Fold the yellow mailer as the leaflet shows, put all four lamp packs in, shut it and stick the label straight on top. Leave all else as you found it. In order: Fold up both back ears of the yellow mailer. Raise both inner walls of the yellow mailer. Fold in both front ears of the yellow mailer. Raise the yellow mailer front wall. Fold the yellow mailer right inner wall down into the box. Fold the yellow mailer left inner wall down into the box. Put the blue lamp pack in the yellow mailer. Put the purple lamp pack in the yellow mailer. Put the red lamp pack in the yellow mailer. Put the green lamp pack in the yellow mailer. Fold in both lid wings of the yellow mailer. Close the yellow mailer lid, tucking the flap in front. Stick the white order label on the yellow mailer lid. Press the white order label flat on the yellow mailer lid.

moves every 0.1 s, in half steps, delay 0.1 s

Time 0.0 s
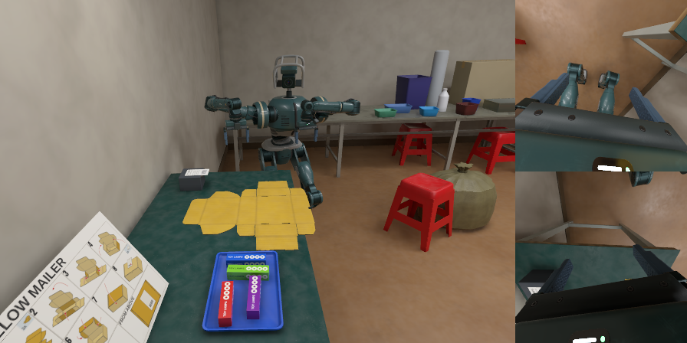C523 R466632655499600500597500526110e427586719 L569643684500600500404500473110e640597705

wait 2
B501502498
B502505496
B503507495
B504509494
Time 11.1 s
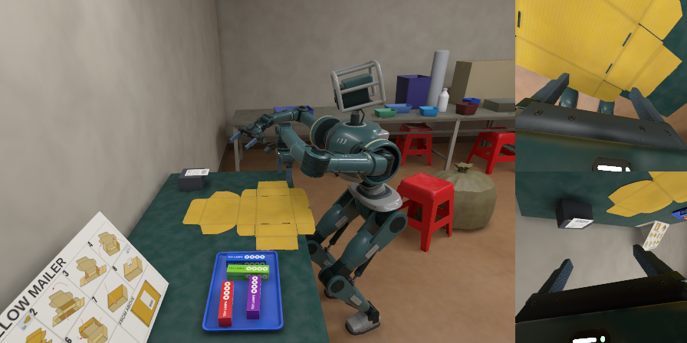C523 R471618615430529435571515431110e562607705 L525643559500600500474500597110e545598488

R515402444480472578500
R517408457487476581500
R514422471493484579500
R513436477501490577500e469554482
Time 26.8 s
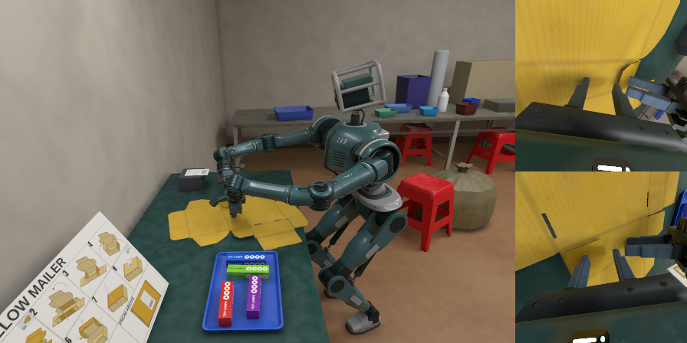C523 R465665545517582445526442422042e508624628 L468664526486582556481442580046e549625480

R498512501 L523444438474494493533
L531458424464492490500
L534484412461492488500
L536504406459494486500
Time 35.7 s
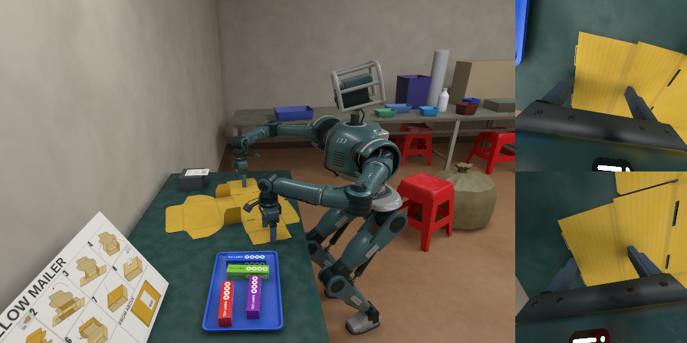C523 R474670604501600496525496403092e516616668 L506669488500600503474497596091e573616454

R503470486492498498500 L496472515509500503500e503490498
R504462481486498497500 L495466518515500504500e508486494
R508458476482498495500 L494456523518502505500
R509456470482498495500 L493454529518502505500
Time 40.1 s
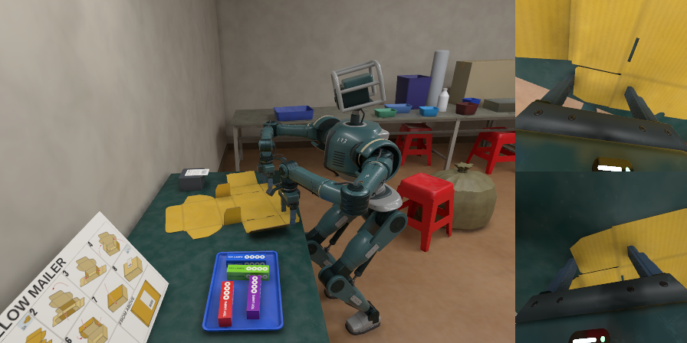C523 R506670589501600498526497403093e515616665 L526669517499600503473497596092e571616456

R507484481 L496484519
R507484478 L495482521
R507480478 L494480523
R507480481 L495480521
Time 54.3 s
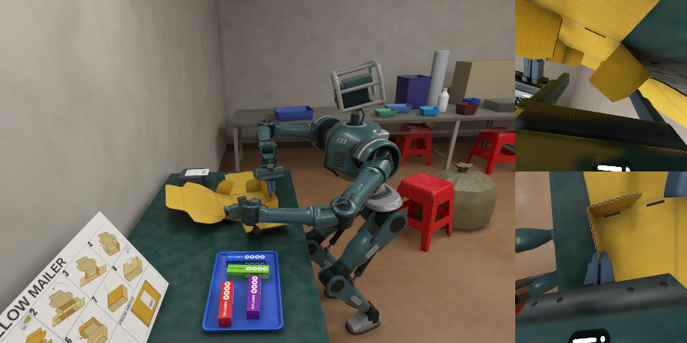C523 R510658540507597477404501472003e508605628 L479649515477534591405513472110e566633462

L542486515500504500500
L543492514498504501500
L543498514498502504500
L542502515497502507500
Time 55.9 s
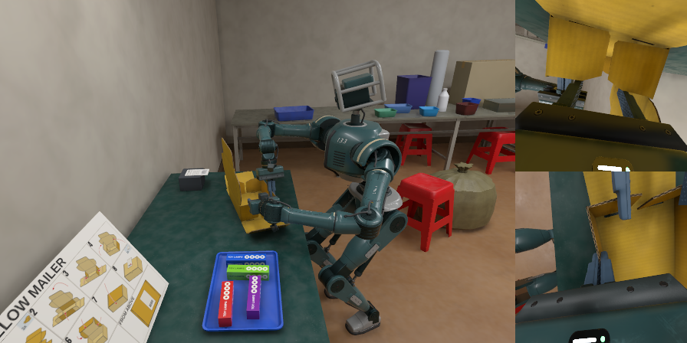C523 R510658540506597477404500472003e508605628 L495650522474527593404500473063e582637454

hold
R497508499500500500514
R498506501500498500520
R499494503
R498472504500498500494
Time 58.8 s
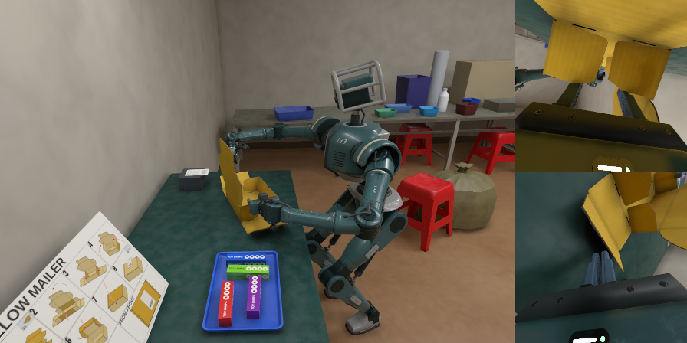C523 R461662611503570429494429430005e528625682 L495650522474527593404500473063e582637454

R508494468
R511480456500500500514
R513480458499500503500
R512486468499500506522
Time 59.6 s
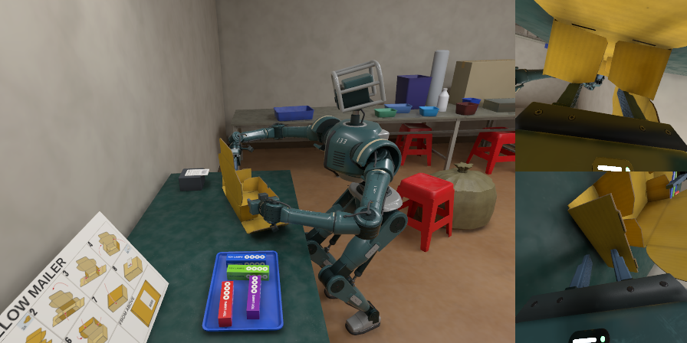C523 R466657597498570429499429430040e527623682 L495650522474527593404500473063e582637454

R511486459503500519500
R510492457503500519520
R510498457503498519500
R506502459503498519515
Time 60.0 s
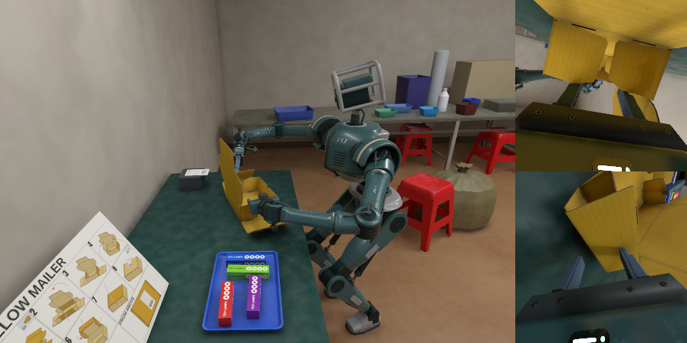C523 R469654588487570430510431429069e526622682 L495650522474527593404501473063e582637454

R506506459505498521500
R507506457505500518503
R512500451505500511500
R516492448506500506494
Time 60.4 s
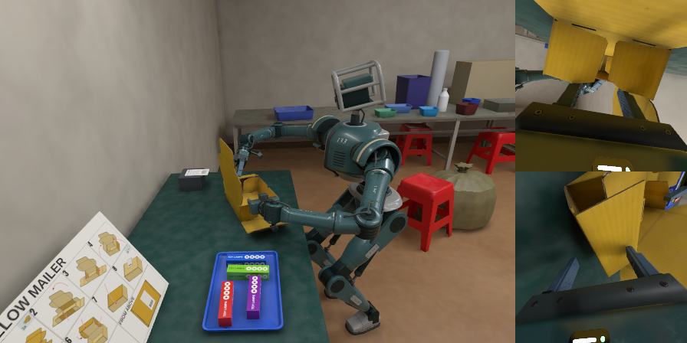C523 R471654578476569432521436427086e523622678 L495650522474527593404501473063e582637454

R515496454509500503500
R511502463512500504484
R504510478519500507500
R500514490524502510486
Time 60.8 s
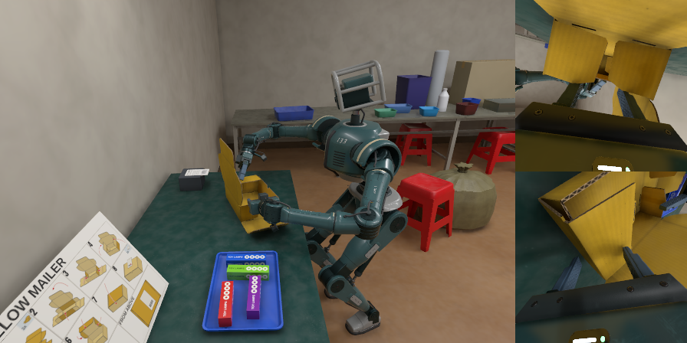C523 R474653570474573436523441423072e519620672 L495650522474527593404501473063e582637454

R499514498528504513500e483476471
R498512501529504514500
R498508501518502509500
R498508501507500503500
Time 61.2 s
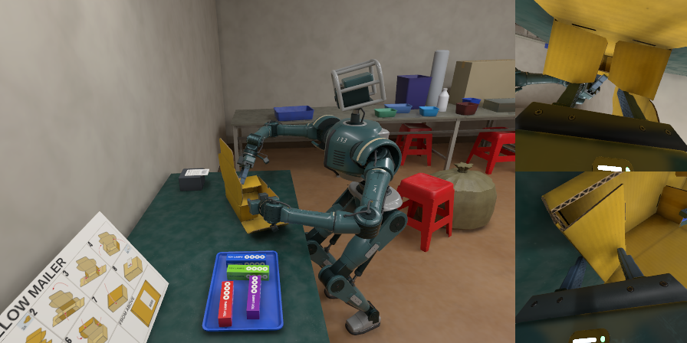C523 R474655569464581454526461412058e515616665 L495650522474527593404501473063e582636454

hold
hold
R489516498520494508488
R482528498538490520476
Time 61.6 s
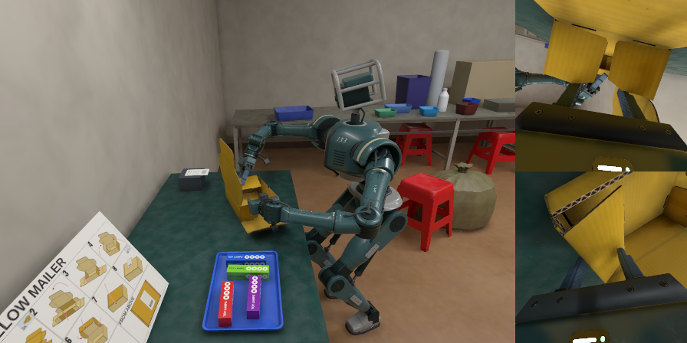C523 R474655569464582455527463411058e515616665 L495650522474527593404501473063e582636454

R484532501538494525500
R490532507533500524474
R494528509522502519500
R494526509514502510490
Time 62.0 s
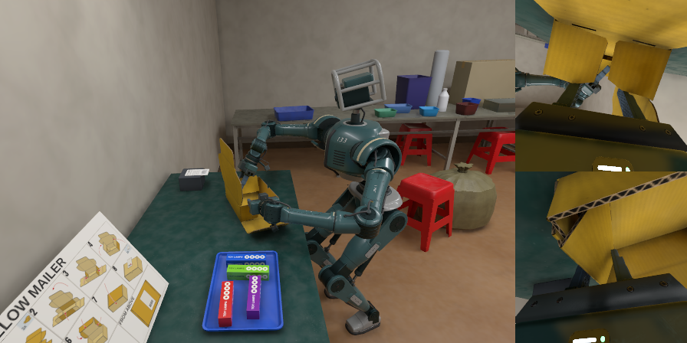C523 R471660570451584475534492406033e512613657 L495650522474527593404501473063e582636454

R496522508507500503490
R494514509502500499490
R496510505499500498490
R497506502499500498492
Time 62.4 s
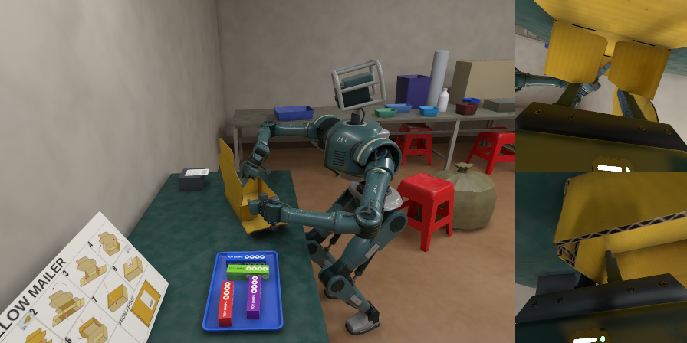C523 R471662572446582481534500406016e511613656 L495650522474527593404501473063e582636454

R499506498501500497493
R499504498502500499495
R499504496500500500495
hold
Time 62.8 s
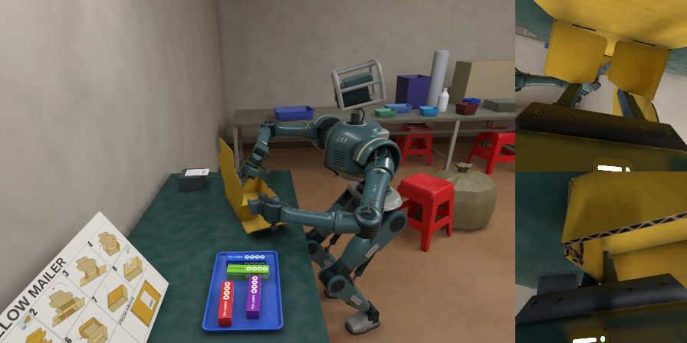C523 R470663572447583481534501406009e511613657 L495650522474527593404501473063e582636454

R499504496
hold
hold
R499510496499500498508
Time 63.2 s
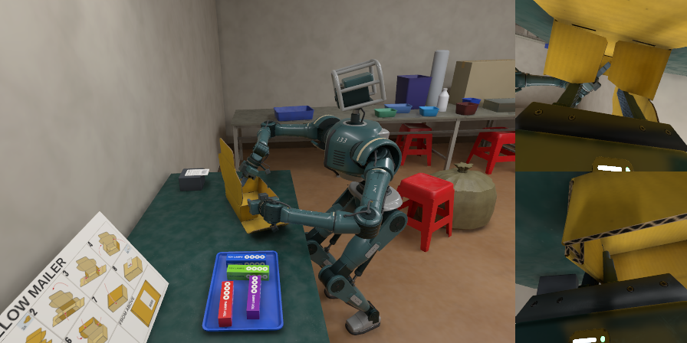C523 R470663572447583482534501406008e511613657 L495650522474527593404501473062e582636454

R498518497
R499526498
R499536498499500498508
R499542498501500497500
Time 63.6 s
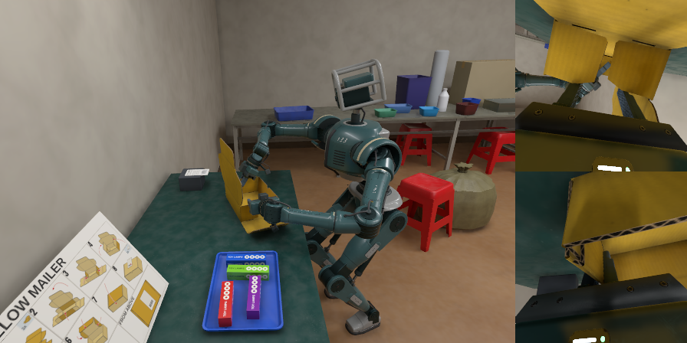C523 R470663572446582481534500406009e512614657 L495650522474527593404500473063e582636454

R499542498
R499546498
R499548498
R499548498
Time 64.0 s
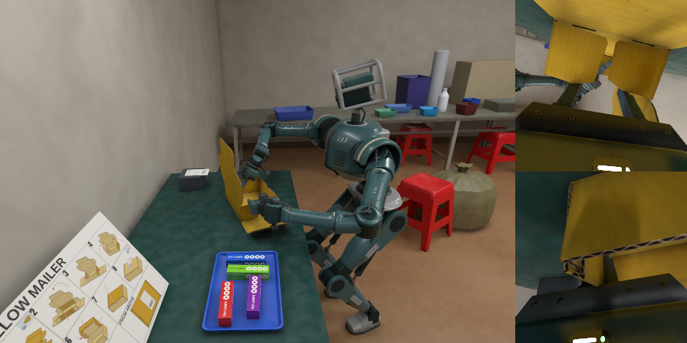C523 R470664572446582481534501406009e511615657 L495650522474527593404500473063e582636454

hold
hold
R496550498498500501509
R498554497
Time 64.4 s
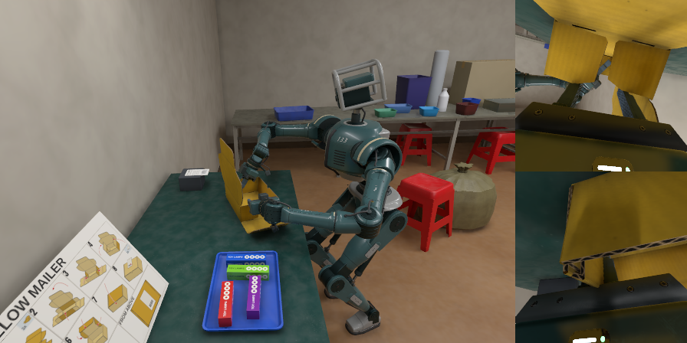C523 R471665573447583482533500406009e511615656 L495650522474527593404500473063e582636454

R496554498
hold
hold
hold
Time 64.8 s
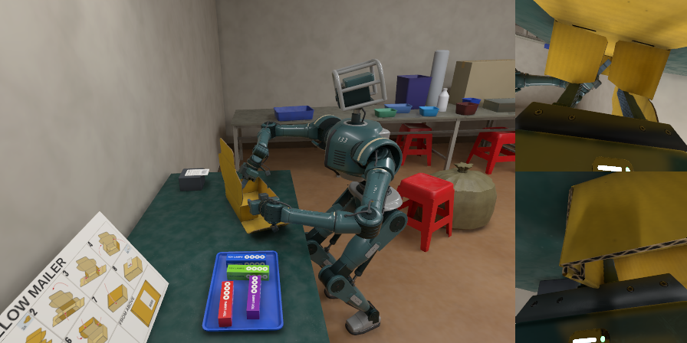C523 R471665573448584482533500406010e511615656 L495650522474527593404500473063e582636454

hold
R496532498498498504510
R496512498498498504506
R495498496
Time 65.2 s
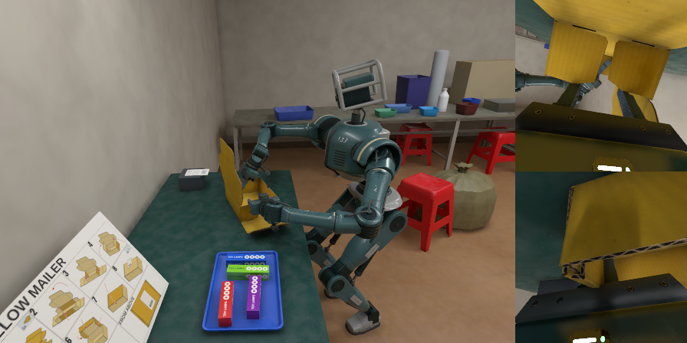C523 R471666572449584482534500406018e511614656 L495650522474527593404500473063e582636454

R493490497497500507484
R496488498
R498492497
R498494497
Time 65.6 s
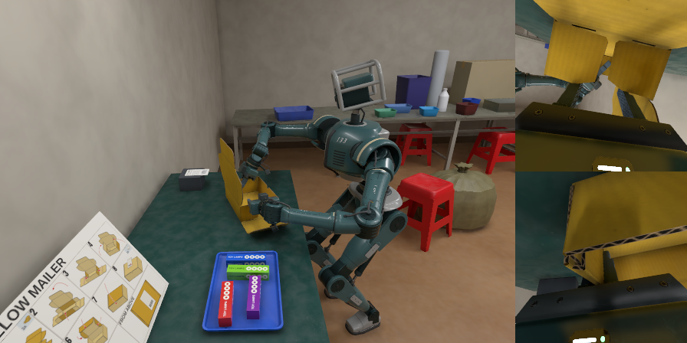C523 R471664572448584482534501406009e511614656 L495650522474527593404500473063e582636454

hold
hold
hold
R496506498495500503508
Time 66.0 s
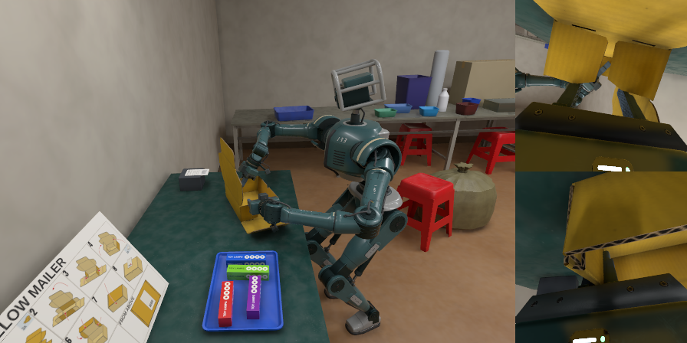C523 R471663572448584483534502406009e511613656 L495650522474527593404500473063e582636454

R496512498
R499520498
R499524498499500503508
R499530498
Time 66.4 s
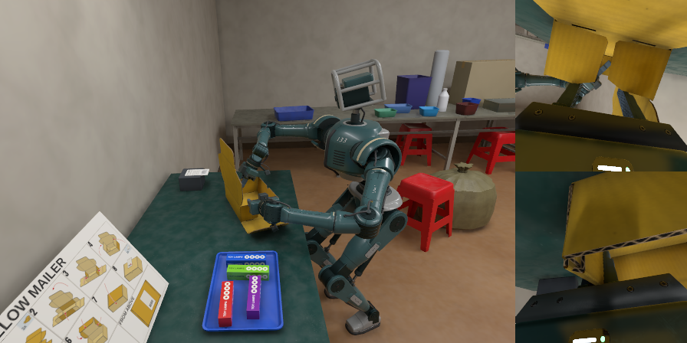C523 R470664572447583481534500406009e511614657 L495650522474527593404500473063e582636454

R499538498
R499542498
R500546500
R499546498
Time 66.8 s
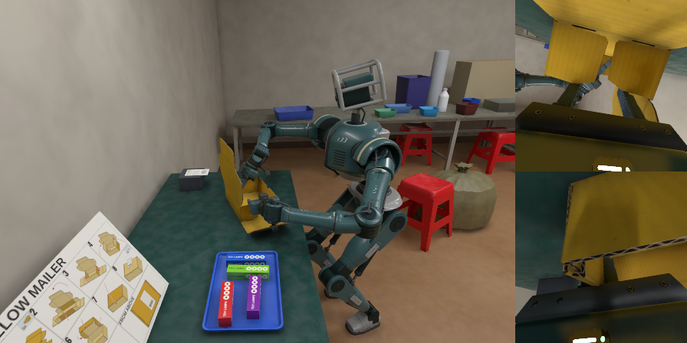C523 R470665572447583481534500406010e511615656 L495650522474527593404500473063e582636454

R499544498500500500508
hold
hold
hold
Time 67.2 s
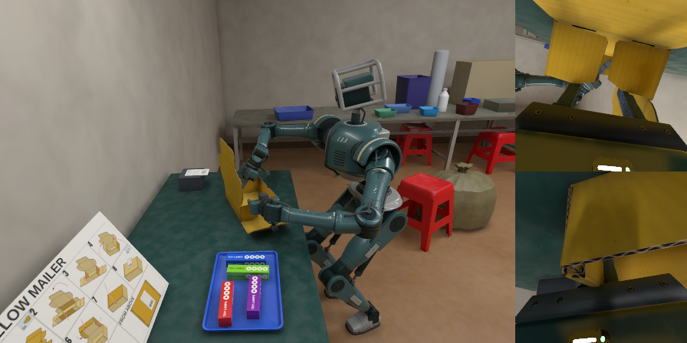C523 R470665572447583481534500406010e511615656 L495650522474527593404500473063e582636454

R499542498
hold
hold
R496526498500498500490 L495514503499492496500
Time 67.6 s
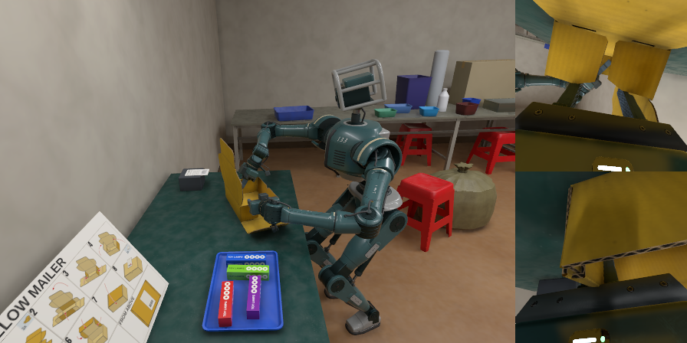C523 R470665572447583482533500406010e511615656 L495650522474527593404500473063e582636454

R494514499 L494508506499486496500
R493510497 L496494505498488497500
L497478499492496498460
L494464470477504506460
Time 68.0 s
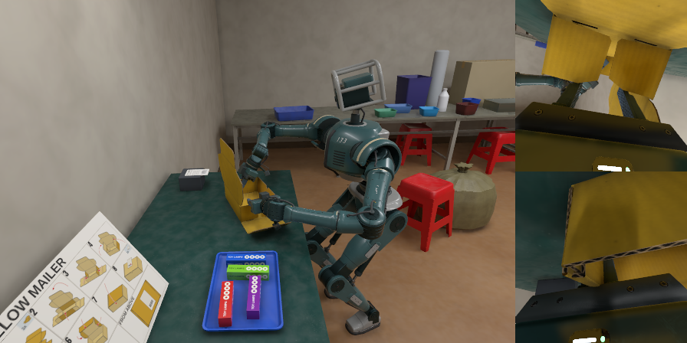C523 R470665572448583481534500406009e511615656 L494648523468529590406501466061e584634452

L495466438463510513460
L503472423456516525460
L513480423455520537464
L518486423455524545500
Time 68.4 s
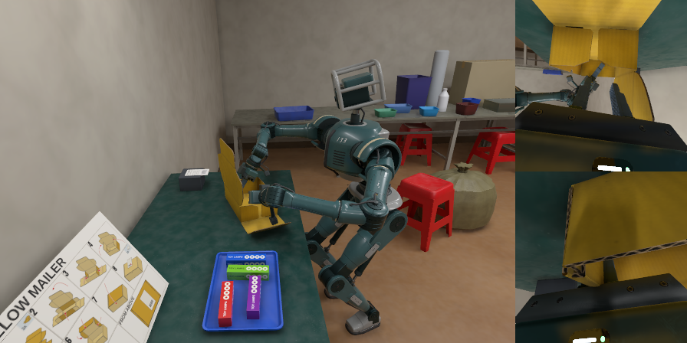C523 R470665572448583481534500406009e511615656 L495641510470548582405480477029e583627451

L521492423456528546500
L522500425458530545500
L522510422455532545500
L521520421456534542500
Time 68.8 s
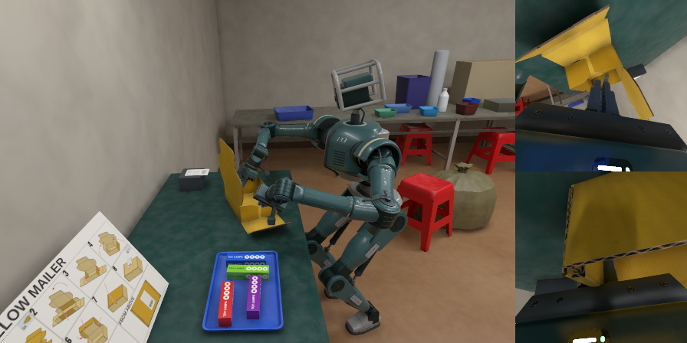C523 R470665572448583481534500406009e511615656 L500640493467562571417445509004e590622447

L520532422456536539500
L516544431462532537500
L512554446472528531500
L506562469482520524500
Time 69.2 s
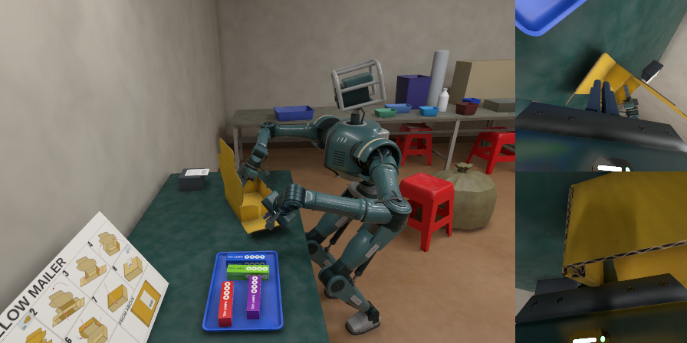C523 R470665572448583481534500406009e511615656 L504647477463572559442433546004e597622445

L498564494492512517500
L493560512500506510500
L491548523504502502500
L491532523503500501500
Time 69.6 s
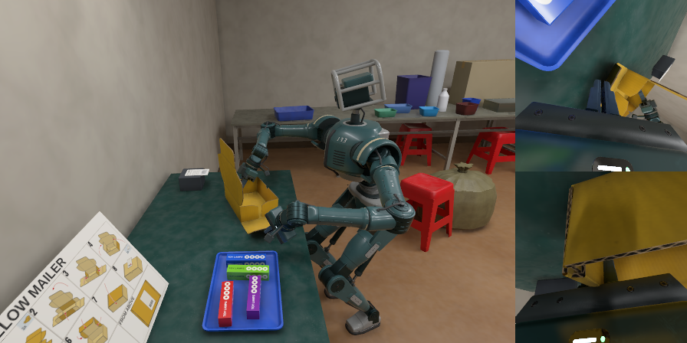C523 R470665572448583481534500406009e511615656 L504660476460570559454429553004e600626445

L492514520
L487494531
L483482543500500500514e481492501
Re499496498 L486482541499500503500
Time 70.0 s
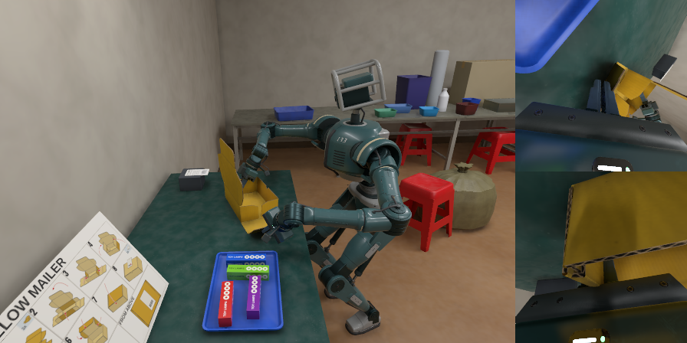C523 R470665572448583481534500406009e511615656 L502662483460570559454429553004e599628446

L491486533498500504526
L491482530494500506500
L489478534492500510522
L487478538489500512500
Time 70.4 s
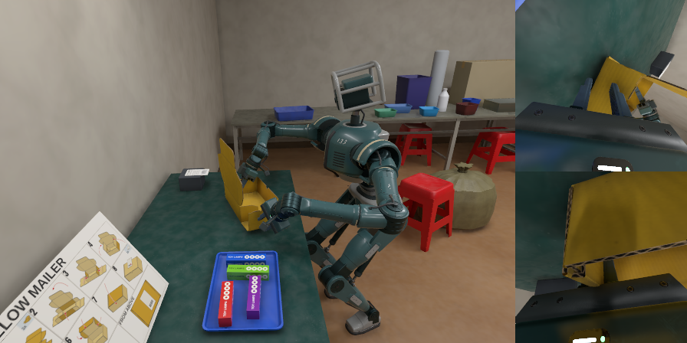C523 R470665572448583481534500406009e511614656 L499657490457570557457429555036e596627446

L485480539487500513519
L484484540486500515500
L484492540486502515520
L484498540486502515500
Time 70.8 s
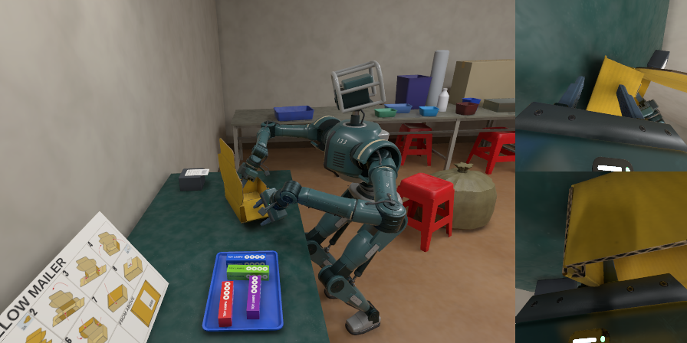C523 R470665572448583481535500406009e511614656 L496653499448570549465431563069e593626447

L482502538486502515515
L482506538485502513500
L482506538485500513500
L483498546490500507500
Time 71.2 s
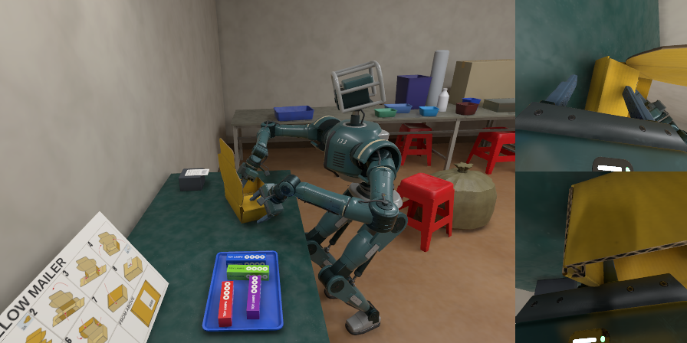C523 R470665572448583481535500406009e511614656 L492654508441569541473435571084e588626448

L484490552493500500496
L485494546491500497500
L489504537487500495486
L492510520481500493500
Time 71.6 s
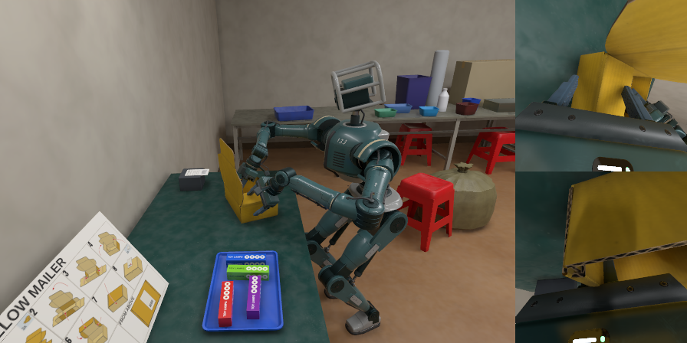C523 R470665572448583481535500406009e511614656 L489652517441572537473439575075e581626451

L497512509474500493487
L498512501468498495500
L501512497468496495500
L499508498479498497500
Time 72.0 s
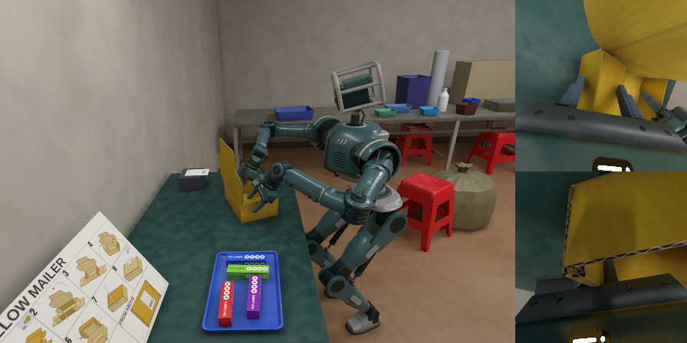C523 R470665572448583481535500406009e511614656 L489654518444580520469457585058e573624455

L499504498
hold
hold
L498516497479498495488
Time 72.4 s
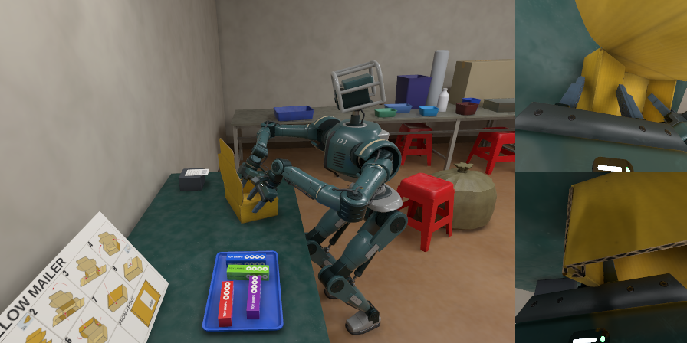C523 R470665572448583481535500406009e511614656 L489655518444582515469463587058e570622457

L497530492458496492476
L499532491453496495500
L504530488460496498475
L505526489471498500500
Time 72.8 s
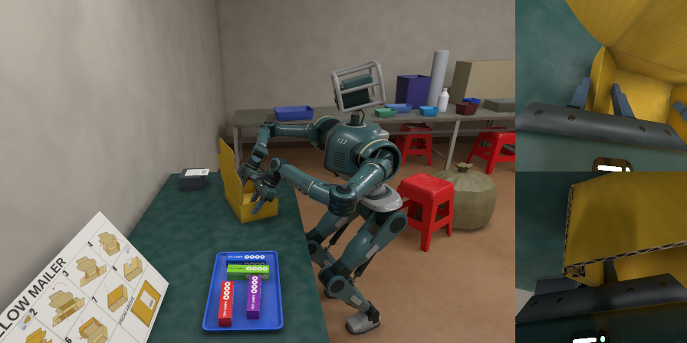C523 R470665572448583481535500406009e511614656 L489660516447584490465489593034e564620462

L503524491482500498490
L503518491493500497490
L503514491499500498490
L501510494501500497492
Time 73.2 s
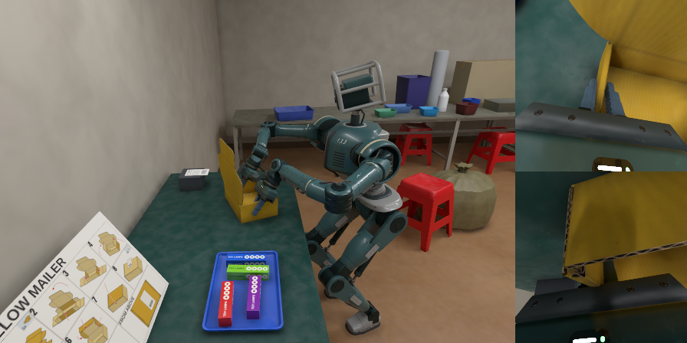C523 R470665572448583481535500406009e511614656 L490662514447582480465500594014e561620464

L499508496501500497493
L499506498502500499494
L499506498502500499495
hold
